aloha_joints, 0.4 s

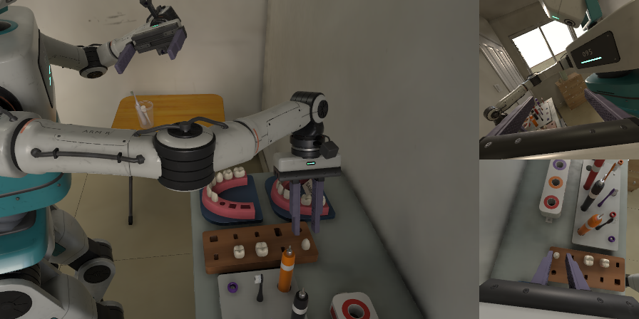R joints 89 30 -97 57 -102 96 129, 583 -354 85, -8 -33 -94, -98 22 1, 32. L joints 44 38 -27 100 -41 87 -76, 355 65 330, -44 -90 -7, -84 44 -31, 128. Torso joints 345. Base. Camera 223 -821 690, 32 73 -60, 92 -38 2
[0.771, 0.655, -0.463, 1.749, -0.721, 1.515, -1.333, 1.00, 1.549, 0.532, -1.685, 0.988, -1.783, 1.681, 2.247, 0.25, 0.345, 0.000, 0.000, 0.000]

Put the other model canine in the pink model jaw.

[0.771, 0.654, -0.463, 1.748, -0.720, 1.516, -1.334, 1.00, 1.530, 0.517, -1.691, 0.948, -1.796, 1.660, 2.247, 0.25, 0.345, 0.000, 0.000, 0.000]
